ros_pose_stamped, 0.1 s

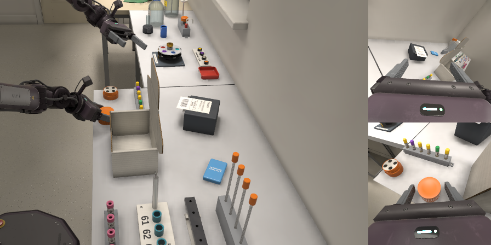R 401 165 30, 68 40 -62, 50 -86 0, 78. L 510 326 213, 60 -77 -21, -67 -63 40, 110. Base. Camera 427 -865 776, 19 77 -60, 98 -19 7
right_pose: {position: {x: 0.4007, y: 0.1651, z: 0.0297}, orientation: {x: -0.868, y: -0.233, z: -0.423, w: 0.115}}
right_gripper: {position: 0.0779}
left_pose: {position: {x: 0.5104, y: 0.3257, z: 0.2126}, orientation: {x: 0.754, y: -0.189, z: 0.495, w: 0.389}}
left_gripper: {position: 0.1100}
base: {forward: 0.0000, left: 0.0000, turn_left: 0.000}

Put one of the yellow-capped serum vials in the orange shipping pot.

right_pose: {position: {x: 0.3780, y: 0.1513, z: 0.0473}, orientation: {x: -0.868, y: -0.233, z: -0.423, w: 0.116}}
left_pose: {position: {x: 0.5099, y: 0.3256, z: 0.1892}, orientation: {x: 0.783, y: -0.180, z: 0.491, w: 0.337}}
left_gripper: {position: 0.0700}
base: {forward: 0.0002, left: 0.0001, turn_left: 0.000}
